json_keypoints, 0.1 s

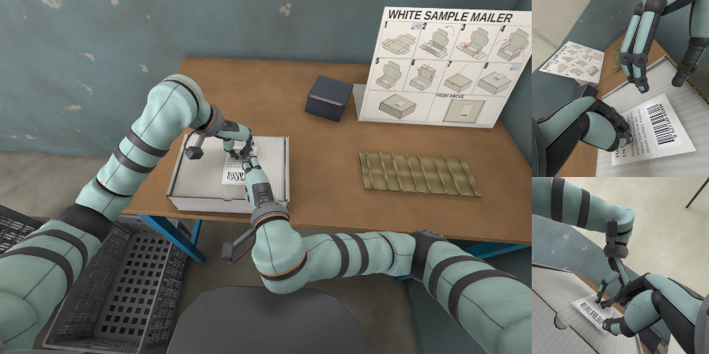R 393 50 922, 61 27 -74, 75 8 65, 33, tips 13 17 105, 17 62 106, 4 63 105. L 478 80 892, -1 4 -100, -40 92 4, 5, tips 13 -31 104, 18 -49 105, 3 -49 105. Base. Head 2 50. Camera 143 3 1335, 53 2 -85, 3 -100 0
{"right": {"points": [319.3, 17.4, 1010.4, 373.1, 48.1, 904.2, 413.1, 52.2, 938.9], "thumb": [13.0, 16.8, 104.8], "index": [17.4, 62.4, 105.9], "middle": [3.6, 62.6, 105.5]}, "left": {"points": [479.2, 74.6, 1012.3, 472.6, 91.2, 893.0, 482.6, 68.2, 891.8], "thumb": [12.7, -31.1, 104.4], "index": [17.6, -49.2, 105.4], "middle": [3.2, -48.5, 105.5]}, "base": [0.0, 0.0, 0.000], "head": [0.030, 0.870]}

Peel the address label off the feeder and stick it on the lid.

{"right": {"points": [313.1, -9.8, 1017.2, 369.8, 4.4, 907.6, 415.8, 12.7, 951.1], "thumb": [13.1, 11.7, 104.7], "index": [17.4, 67.2, 105.8], "middle": [3.6, 67.4, 105.4]}, "left": {"points": [461.6, 74.5, 1008.6, 454.1, 93.0, 889.5, 465.2, 67.5, 888.1], "thumb": [12.5, -30.7, 103.8], "index": [18.6, -52.1, 106.4], "middle": [3.0, -49.8, 106.1]}, "base": [-0.2, 0.2, 0.000]}
